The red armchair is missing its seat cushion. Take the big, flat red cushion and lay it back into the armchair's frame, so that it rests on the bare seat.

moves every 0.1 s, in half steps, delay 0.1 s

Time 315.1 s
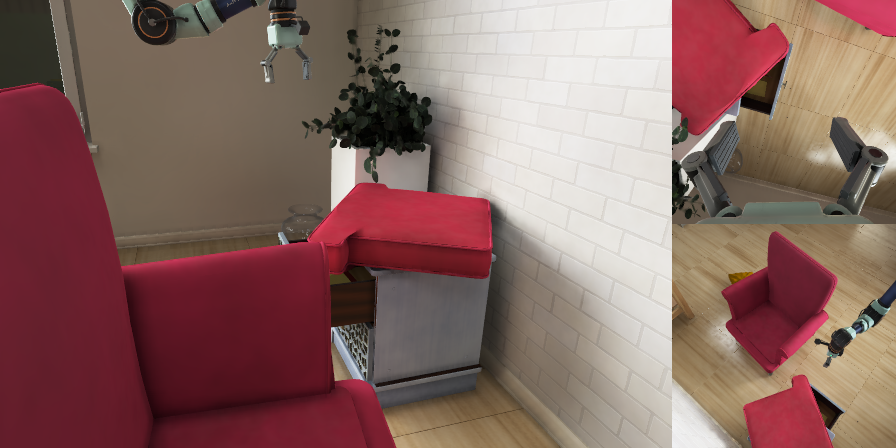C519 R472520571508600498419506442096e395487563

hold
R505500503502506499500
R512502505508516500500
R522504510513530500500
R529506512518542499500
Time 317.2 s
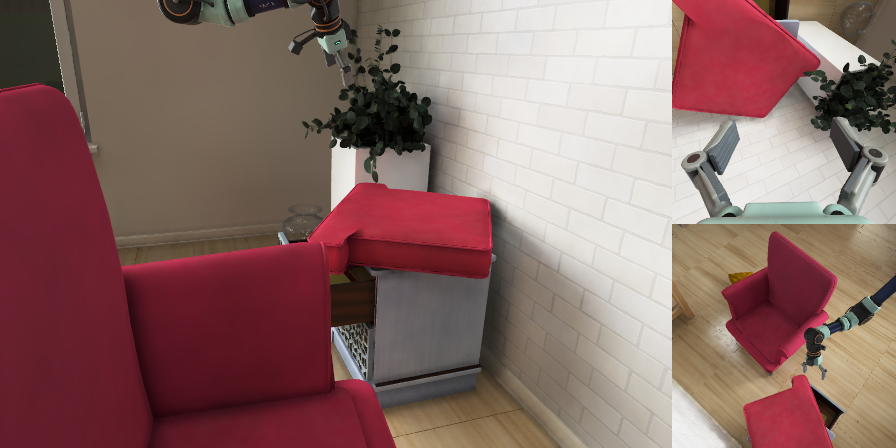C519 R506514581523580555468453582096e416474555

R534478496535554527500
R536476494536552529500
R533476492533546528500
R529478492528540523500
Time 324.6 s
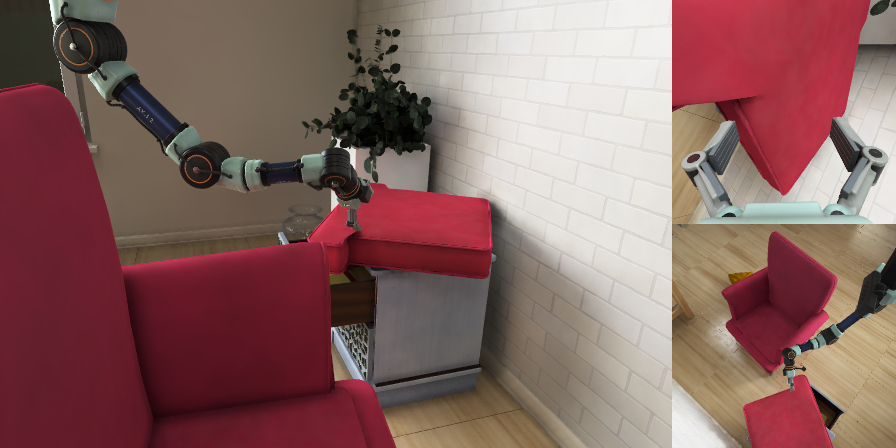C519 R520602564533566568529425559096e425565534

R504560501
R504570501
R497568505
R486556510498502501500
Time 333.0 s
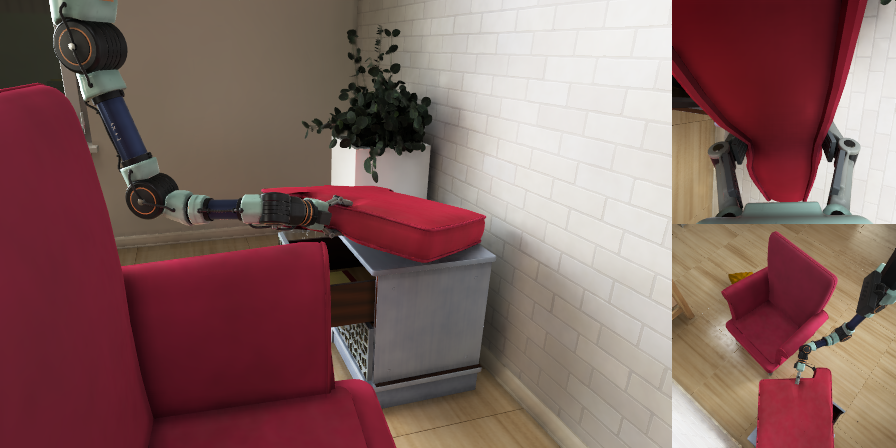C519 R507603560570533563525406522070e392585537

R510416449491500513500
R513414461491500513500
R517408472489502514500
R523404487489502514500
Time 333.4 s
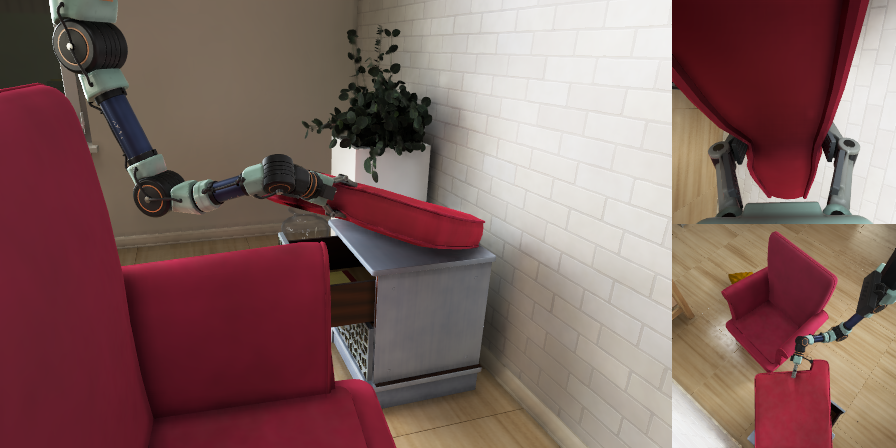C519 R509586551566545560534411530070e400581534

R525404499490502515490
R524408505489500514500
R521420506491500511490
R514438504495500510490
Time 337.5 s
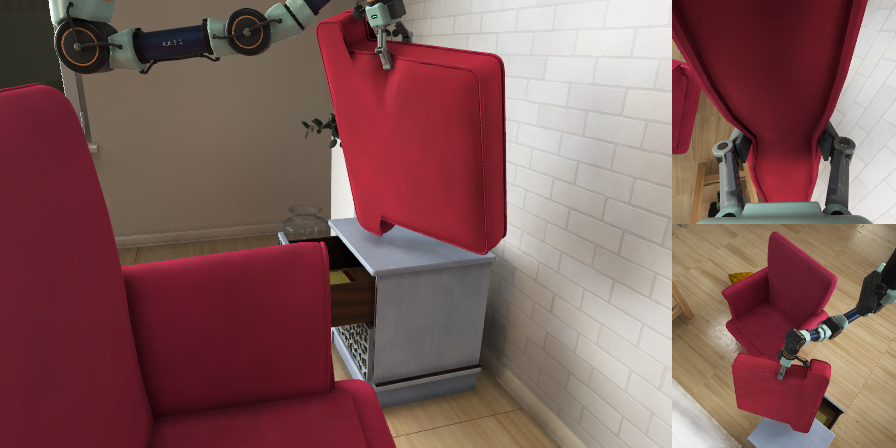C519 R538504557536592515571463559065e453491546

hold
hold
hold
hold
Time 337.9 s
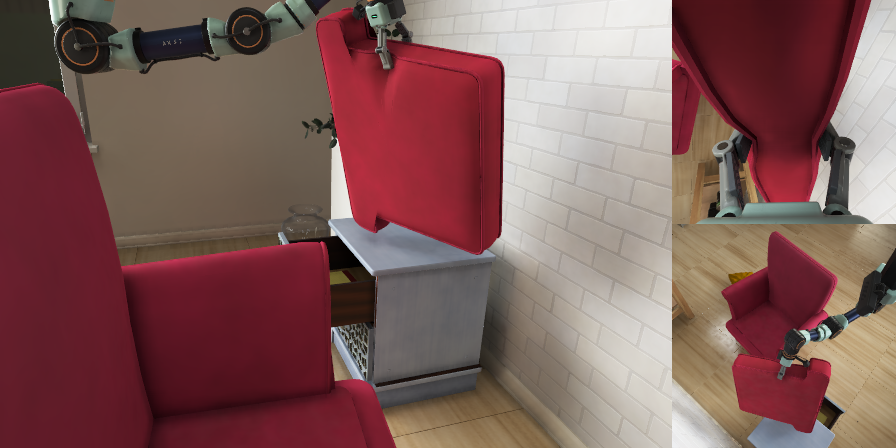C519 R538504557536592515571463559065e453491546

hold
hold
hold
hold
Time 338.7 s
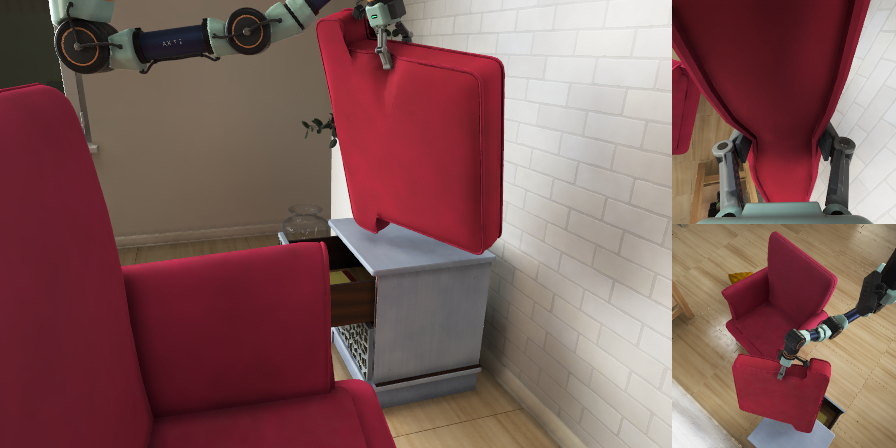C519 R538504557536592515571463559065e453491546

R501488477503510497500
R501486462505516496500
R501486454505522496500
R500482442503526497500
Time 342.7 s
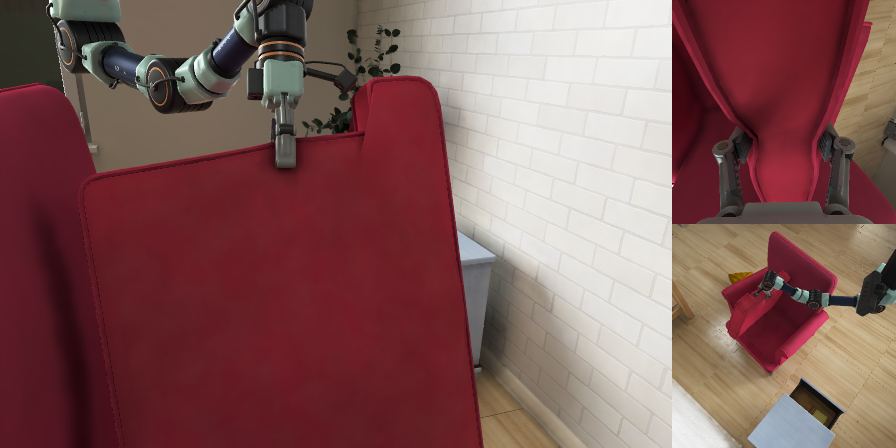C519 R480539415501593464517464408065e428516482

R468536449496520493500
R477538457496516493500
R482538461496514493500
R483536470497510497500
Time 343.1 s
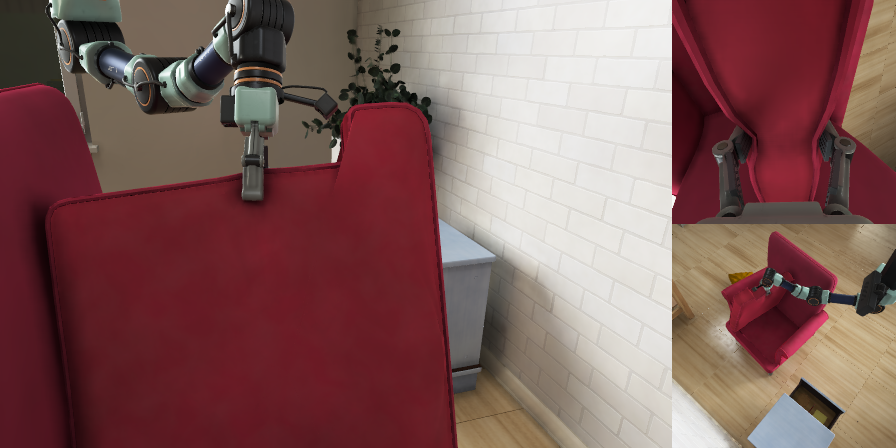C519 R475546405500593464504464407065e424516479

R480534475496508499500
R485520484496504499500
hold
R486510494496502501500
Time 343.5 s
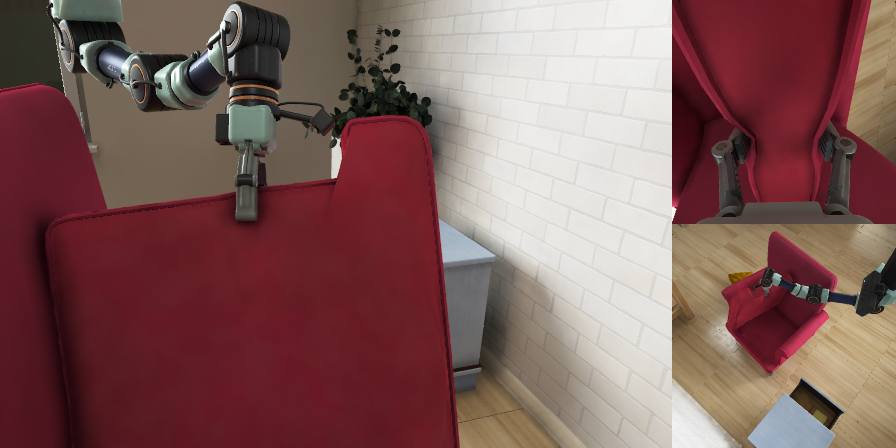C519 R474550402500593464499464407066e423515478

hold
hold
R496512501492502500500
R506514507487504500500
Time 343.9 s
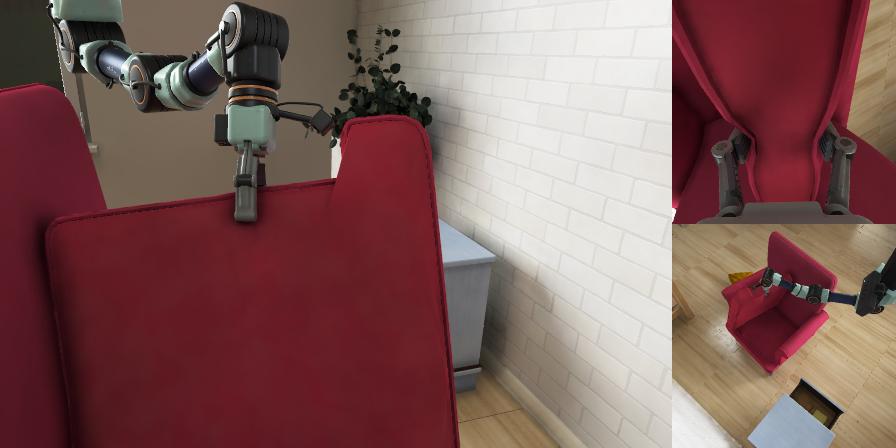C519 R474550402500593464498464407066e423516478

R513522515485504498500
R516524518482504497500
R510534520482502497500
R507534523484500496500
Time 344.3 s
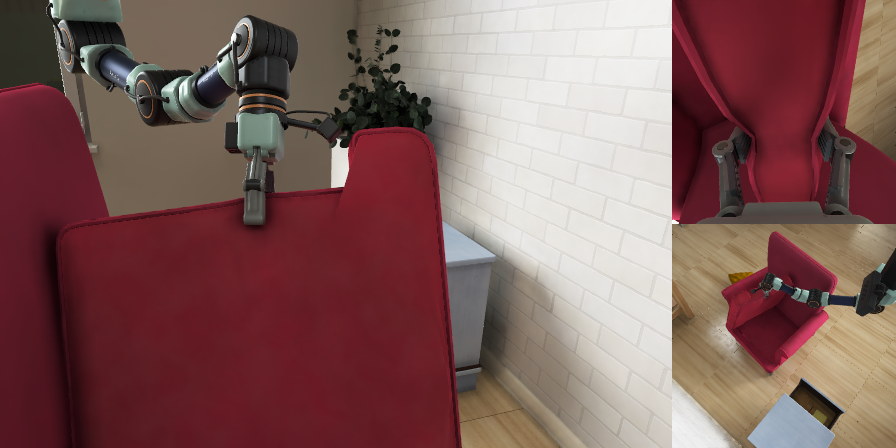C519 R477555405500590457496457410065e425527483

R501536533486500496500
R498534544486500496500
R494536558484498496500
R493538567485498498500
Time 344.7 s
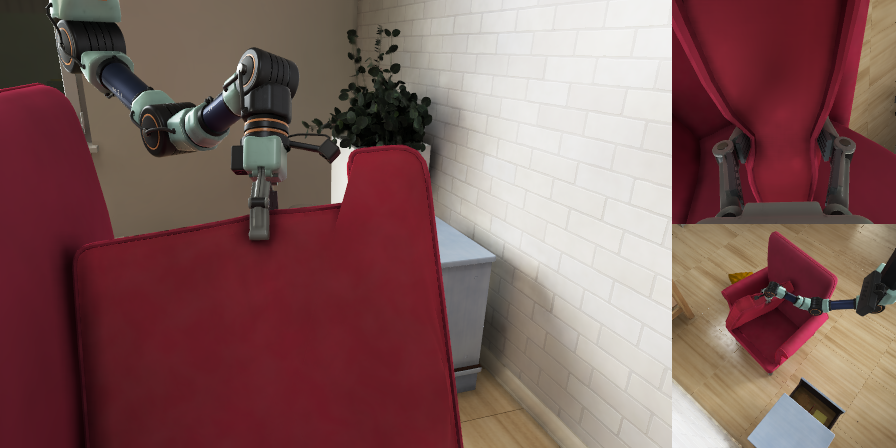C519 R476563413502587451495451413065e422543491

R488542572483498499500
R489544574480498497500
R487548577478498496500
R487550577476498497500
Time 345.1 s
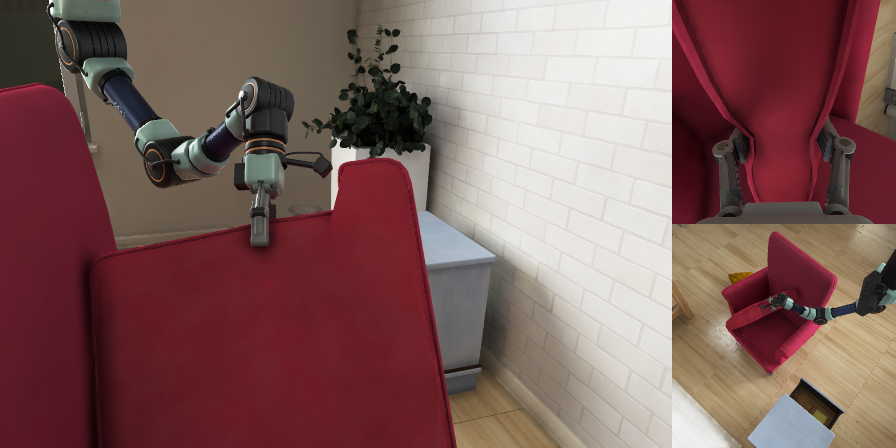C519 R474572428504582443495443418065e416562504

R490552572477498499500
R491552567477498499500
R491552561477498499500
R490552557479498498500
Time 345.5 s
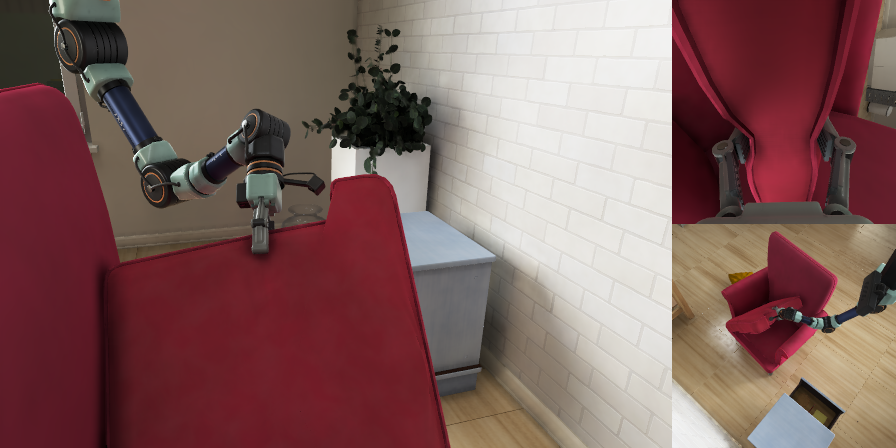C519 R471583443506574433495433426065e407575518

R492550550479498498500
R492544542480498497500
R494534529485498498500
R493524519489498497500
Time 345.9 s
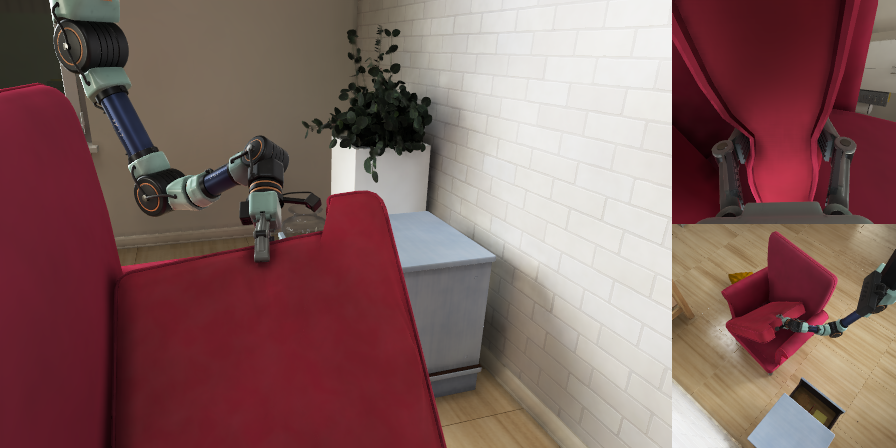C519 R470593454508565425496425434065e399581527

R496512507
R498504499
hold
hold
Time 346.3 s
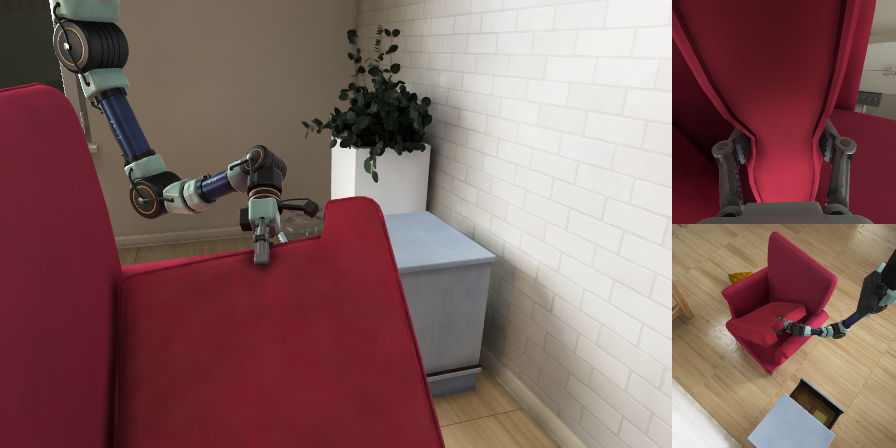C519 R470595456509564423496423436065e397582529

R500510506496502499500
R501520518497502497500
R503532524499502496500
R504538520501502498500
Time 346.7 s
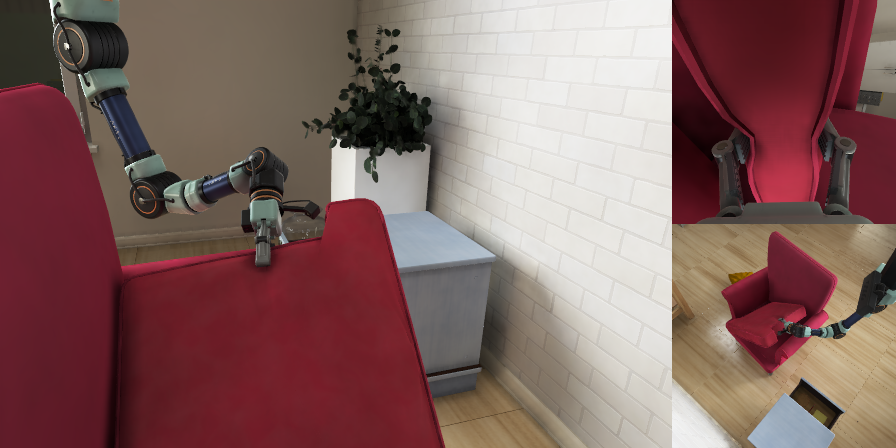C519 R470597459509563423495423436065e396583530

R507542508506502498500
R506544498508500498500
R502544487512498499500
R497544482514498498500
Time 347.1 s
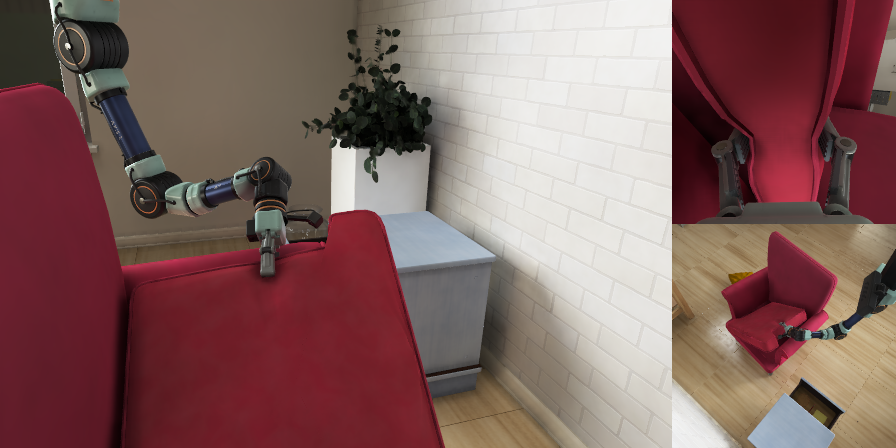C519 R472605462509566426494426433066e396583531

R497540476516498499500
R498542473516500499500
R499546469518500499500
R498548465518500499490
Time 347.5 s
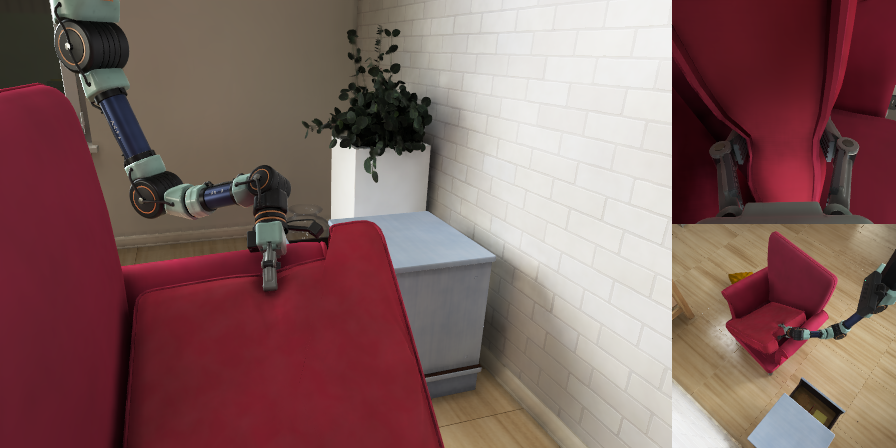C519 R473611462510572431495432427070e397582529

R497546461519500501490
R496540459517500501490
R495532462513500500490
R492526465508500500490
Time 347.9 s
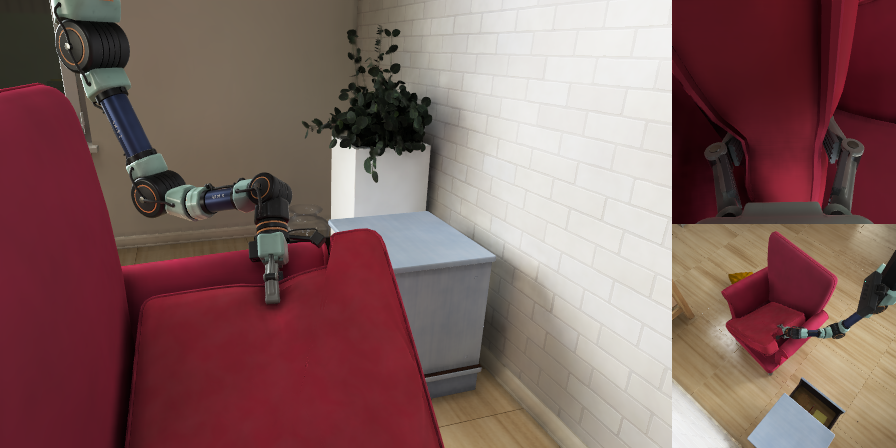C519 R474616460511577437495437422075e398581527

R490522467508500500490
R490520467508502500490
R492518467508502500490
hold
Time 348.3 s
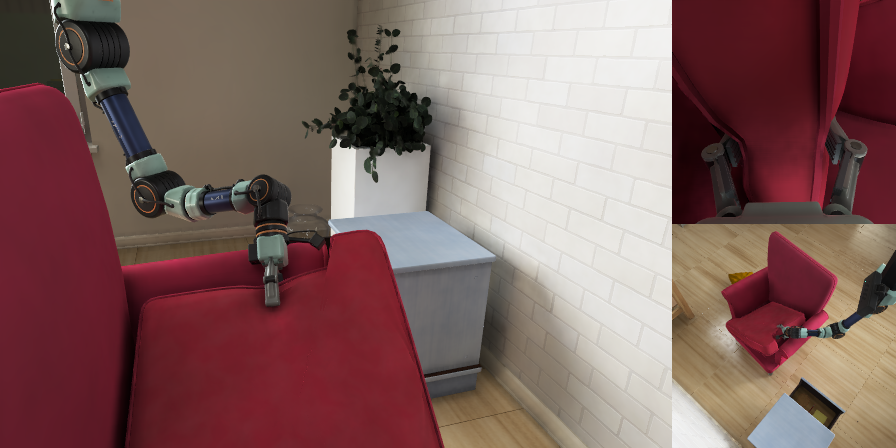C519 R473617460511577438495438422077e398581527

hold
R492528465509502502500
R493536462511502503500
R493542460513500502500
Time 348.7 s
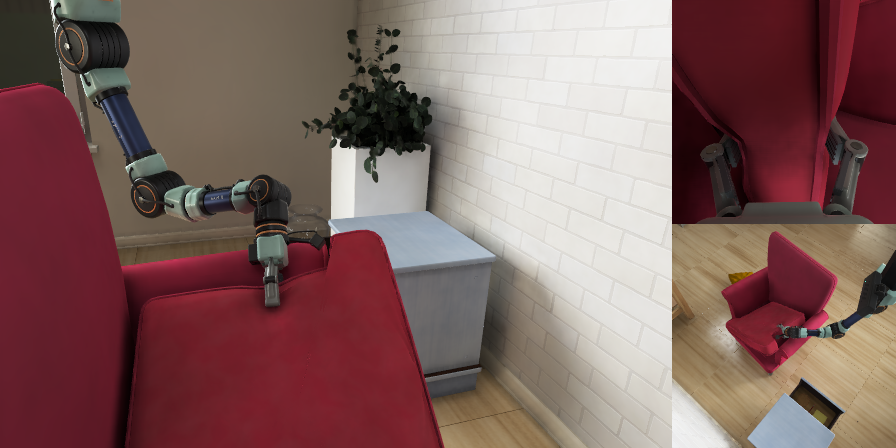C519 R474618460511578438495439421079e399581526

R491544457515500502490
R491546455517500501490
R491544455517502501490
R494536460513502500490
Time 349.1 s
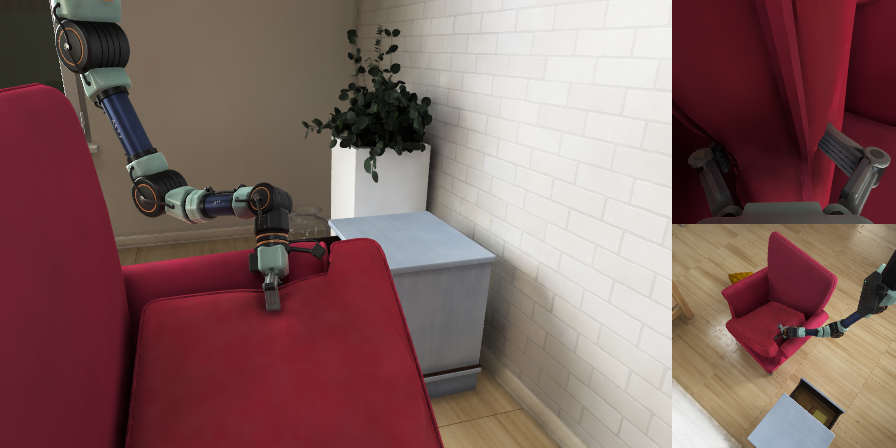C519 R473624457510582444497444417089e400580523

R497526468510500499490
R499518475508500498490
hold
hold
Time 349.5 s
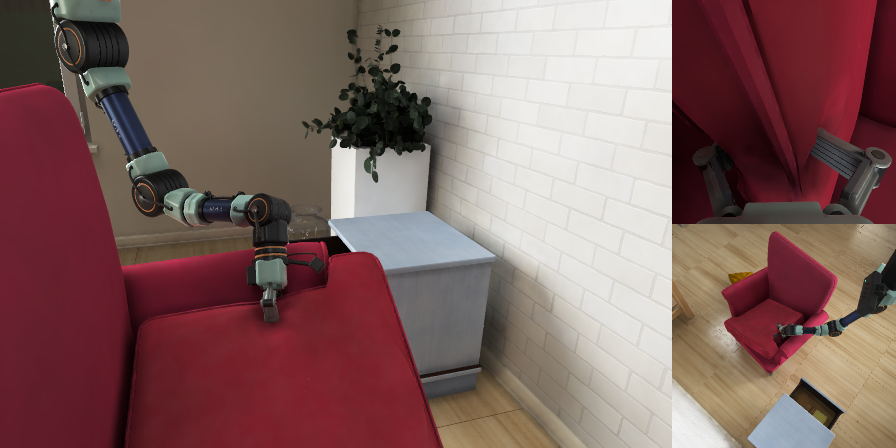C519 R473627455509585448497448415086e401579522

hold
hold
R498506480502502499500
hold
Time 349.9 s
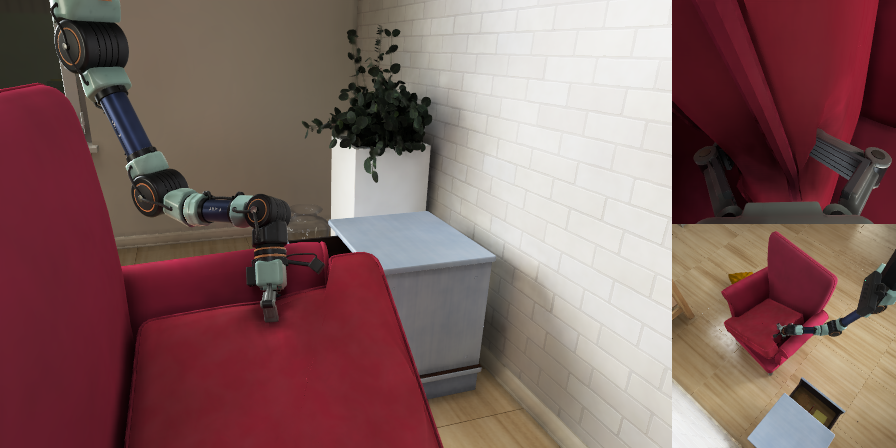C519 R473627455509585448497448415085e401579522

R500504479
hold
R499494490503500497500
hold
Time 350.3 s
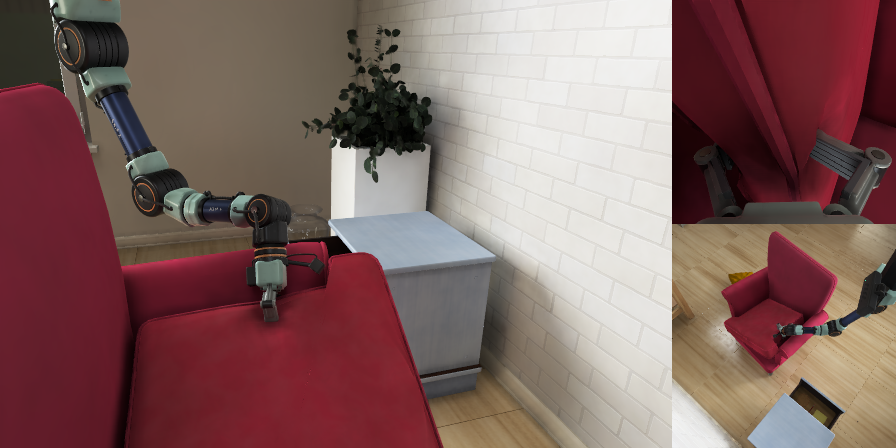C519 R473627455509585448497448415085e401579522

R500500487
hold
hold
hold
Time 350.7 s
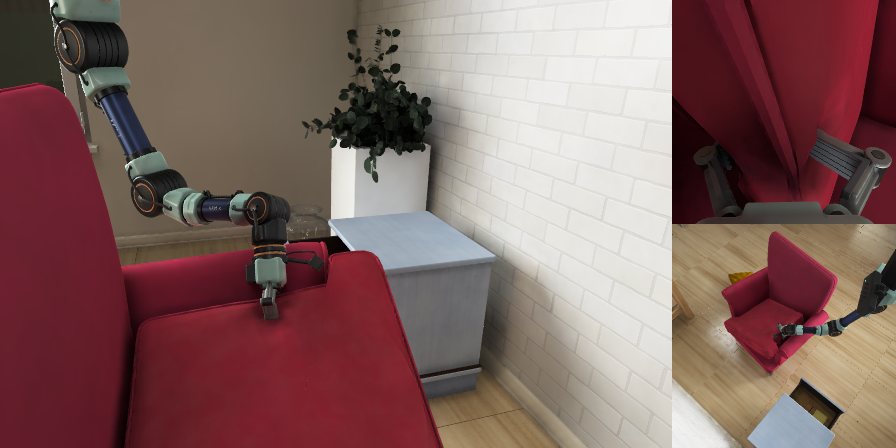C519 R473627456509585448497449414085e401579522

hold
R501506483498502501510
hold
hold
hold
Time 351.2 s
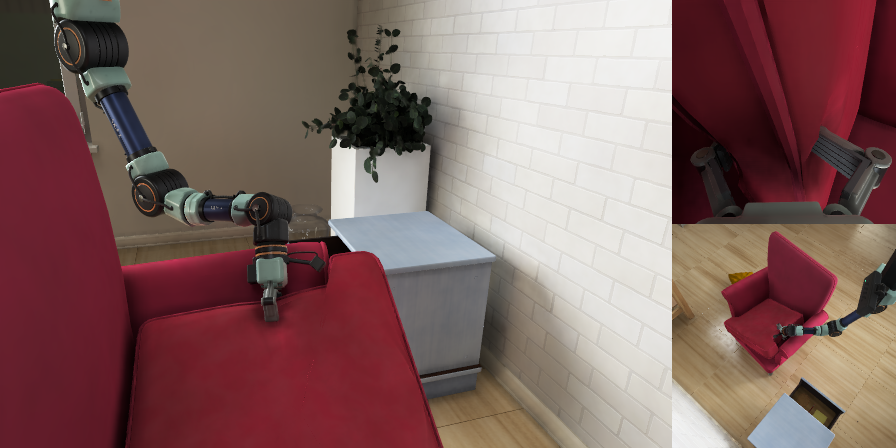C519 R473627456508584447497447416089e401579523

R498508478
R499512475508500500500
R498512473513502500500
R498508473513502502500
